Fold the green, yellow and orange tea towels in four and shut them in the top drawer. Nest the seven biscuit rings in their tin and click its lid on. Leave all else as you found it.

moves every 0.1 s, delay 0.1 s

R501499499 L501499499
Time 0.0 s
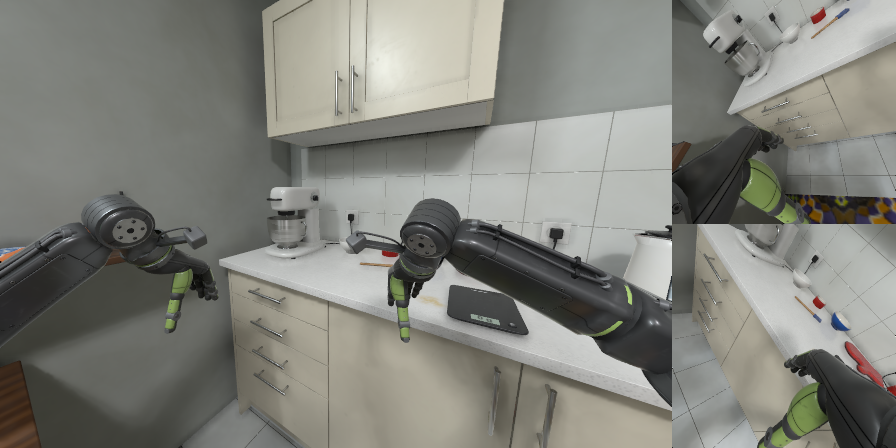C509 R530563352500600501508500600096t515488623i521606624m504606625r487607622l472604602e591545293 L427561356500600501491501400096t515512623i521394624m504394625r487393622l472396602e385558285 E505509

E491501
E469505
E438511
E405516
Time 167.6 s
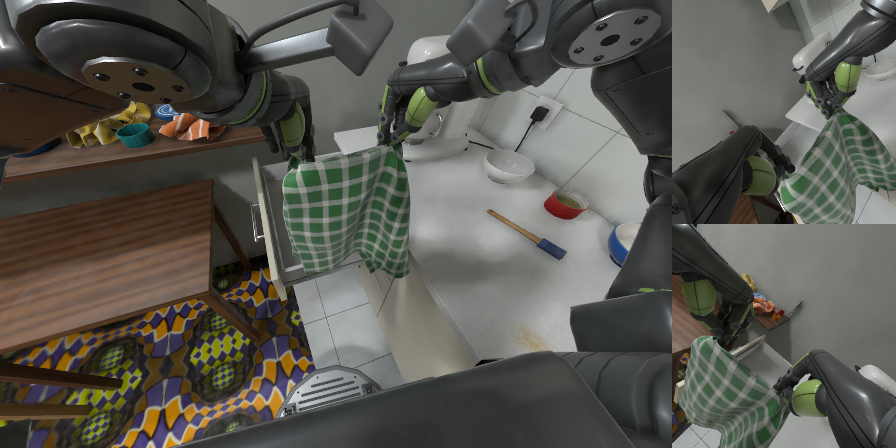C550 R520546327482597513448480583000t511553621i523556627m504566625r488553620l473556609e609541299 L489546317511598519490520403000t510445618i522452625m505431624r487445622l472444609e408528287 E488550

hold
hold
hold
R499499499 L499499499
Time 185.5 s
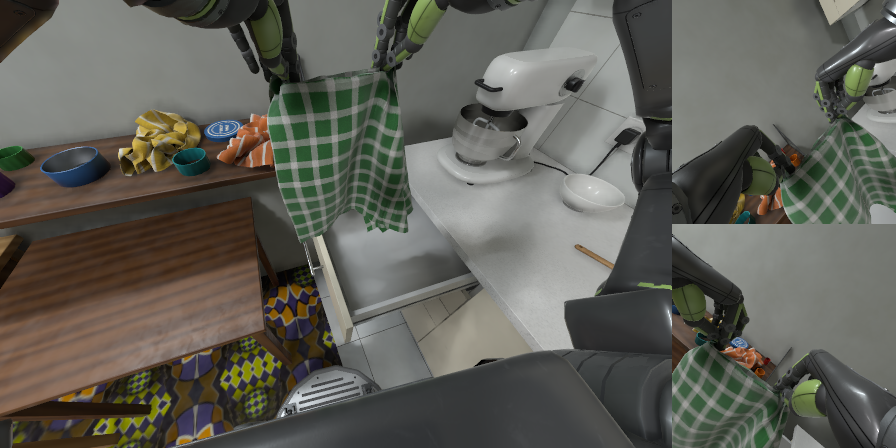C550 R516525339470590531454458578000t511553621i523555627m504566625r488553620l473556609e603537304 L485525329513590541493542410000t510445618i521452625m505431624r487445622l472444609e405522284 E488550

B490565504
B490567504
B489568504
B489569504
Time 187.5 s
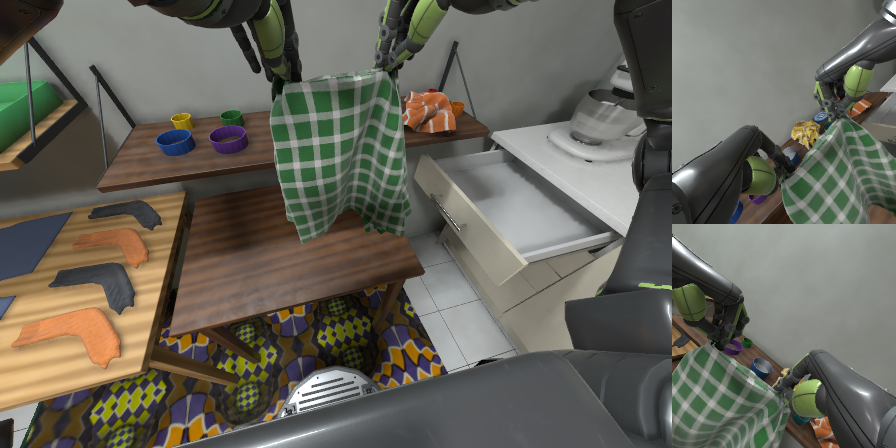C550 R517524339470590531454458578000t510553621i522555627m504566625r488553620l473555609e605538304 L485524329514590541493542410000t510445618i522452625m505431624r487445622l472444609e407522285 E488550

B498511501
hold
hold
hold
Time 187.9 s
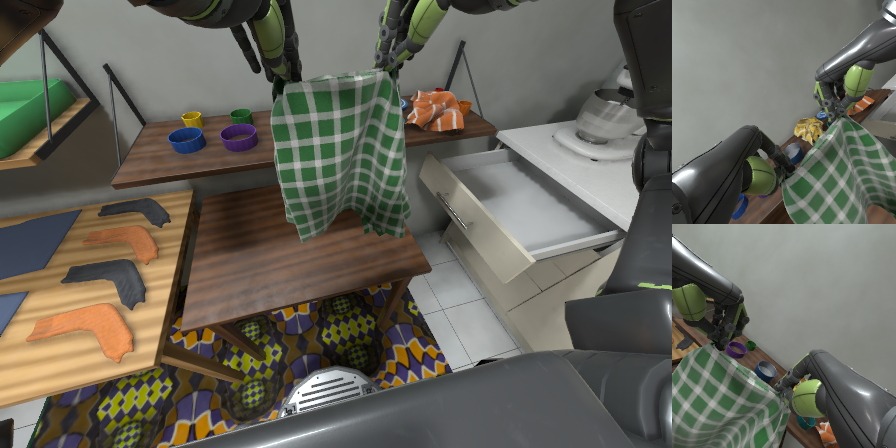C550 R517524339470590531454458578000t510553621i522555627m504566625r488553620l473555609e605538304 L485524329514590541493542410000t510445618i522452625m505431624r487445622l472444609e407522285 E488550

hold
hold
hold
hold
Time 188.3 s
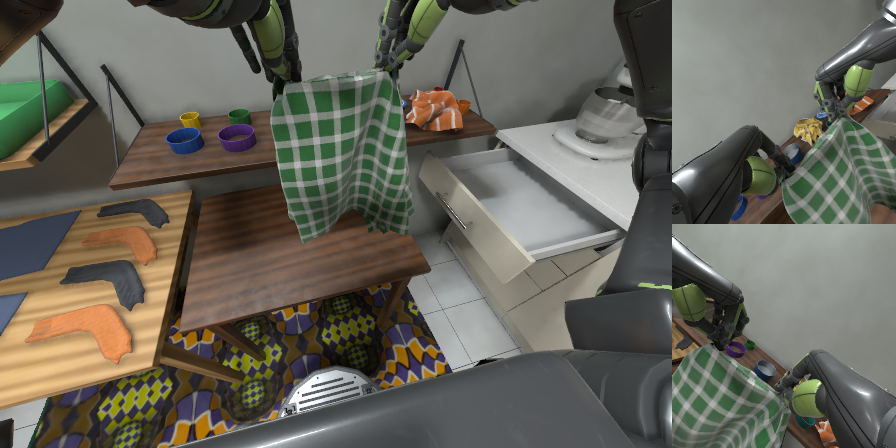C550 R517525339470590531454458578000t510553621i522555627m504566625r488553620l473555609e603538303 L485525329513590541493542410000t510445618i522452625m505431624r487445622l472444609e405522284 E488550

L499499498 E503497
R500499499 E519484
E540467
E550458
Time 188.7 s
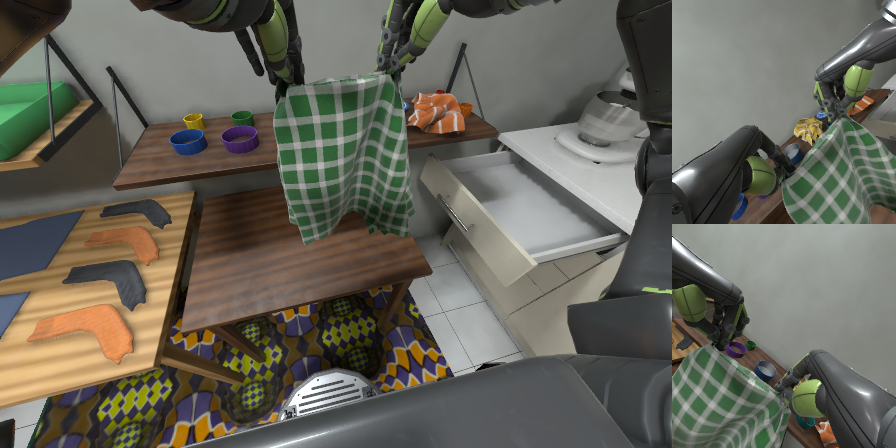C549 R519525339471590531456458579000t510553621i522554627m504566625r488553620l473555609e605538301 L487525329514590541491542410000t510445618i522452625m505431624r487445622l472444609e407522286 E489549

E541466
hold
hold
hold
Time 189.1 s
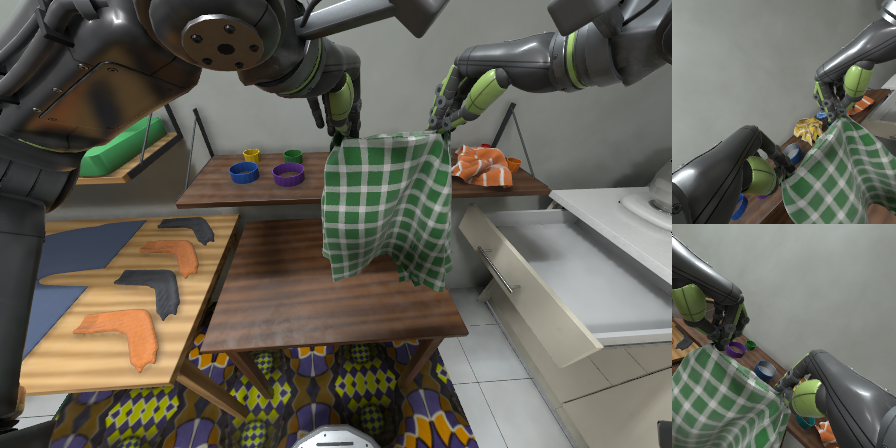C541 R538528332476590536470458586000t510553621i522554627m504566625r488553620l473555609e616541280 L505528328521590537475542413000t510445618i522452625m505431624r487445622l472444609e418525300 E499541

hold
hold
hold
hold
